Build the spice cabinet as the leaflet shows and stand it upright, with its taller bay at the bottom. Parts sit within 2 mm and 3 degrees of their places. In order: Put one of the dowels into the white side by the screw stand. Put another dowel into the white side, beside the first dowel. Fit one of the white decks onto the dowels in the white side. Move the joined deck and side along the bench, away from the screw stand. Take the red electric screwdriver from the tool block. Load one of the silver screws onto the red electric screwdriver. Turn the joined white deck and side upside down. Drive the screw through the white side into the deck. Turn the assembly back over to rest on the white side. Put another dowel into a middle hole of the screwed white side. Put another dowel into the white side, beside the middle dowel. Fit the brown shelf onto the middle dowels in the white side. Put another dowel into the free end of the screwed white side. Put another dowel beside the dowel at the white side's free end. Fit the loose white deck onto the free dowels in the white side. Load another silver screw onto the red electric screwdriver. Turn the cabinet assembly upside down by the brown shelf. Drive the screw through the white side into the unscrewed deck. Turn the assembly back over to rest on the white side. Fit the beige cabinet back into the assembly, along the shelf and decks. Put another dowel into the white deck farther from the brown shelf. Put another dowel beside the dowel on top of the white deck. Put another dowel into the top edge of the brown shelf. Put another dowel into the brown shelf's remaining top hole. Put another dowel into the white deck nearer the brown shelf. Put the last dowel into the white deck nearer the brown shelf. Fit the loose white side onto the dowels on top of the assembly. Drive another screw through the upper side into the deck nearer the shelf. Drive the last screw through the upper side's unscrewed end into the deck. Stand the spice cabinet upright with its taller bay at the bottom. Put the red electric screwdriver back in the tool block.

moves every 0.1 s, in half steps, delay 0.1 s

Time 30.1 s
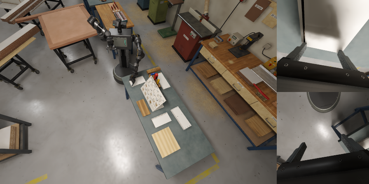C561 R410813585500600499600500501110e359717621 L481886500472595486544500410098e519799568

L530522523501474497500
L530522525502472499500
L533522527502470499500
L531522527501472497500
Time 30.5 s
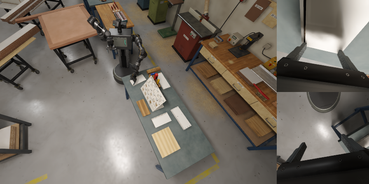C561 R410813585500600499600500501110e359717621 L487886504475595480561500421098e529798571

L533522527503472497500
L530522525503472497500
L530522525501474497500
L530522523502476499500
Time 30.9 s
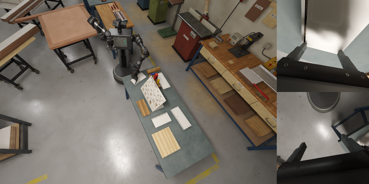C561 R410813585500600499600500501110e359717621 L491886509479595476575500434098e537798574

L523522517
L512522511503494497500
hold
hold
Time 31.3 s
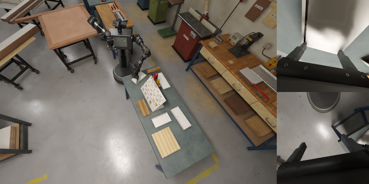C561 R410813585500600499600500501110e359717621 L493886510480595474579500439098e540798575

hold
L511522507503494497500
L517522513503486497500
L524522519503480497500
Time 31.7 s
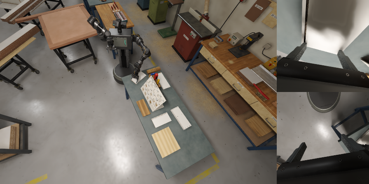C561 R410813585500600499600500501110e359717621 L494886510481595474580500441098e540798576

L527522522504480499500
L527522522504480499500
L526522520504478499500
L526522520504478499500
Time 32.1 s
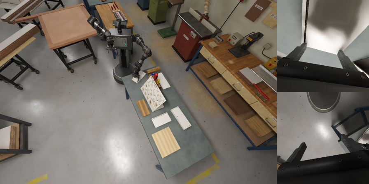C561 R410813585500600499600500501110e359717621 L497886514484595472588500452098e545798578

L528522520504478499500
L531522516504478499500
L534522513504478499500
L540522511504476499500
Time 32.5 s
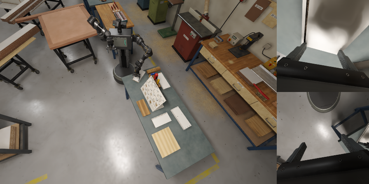C561 R410813585500600499600500501110e359717621 L502886517489595470594500466098e548798580

L544522510504474499500
L544522510504472499500
L545522512504474499500
L535522509504480499500
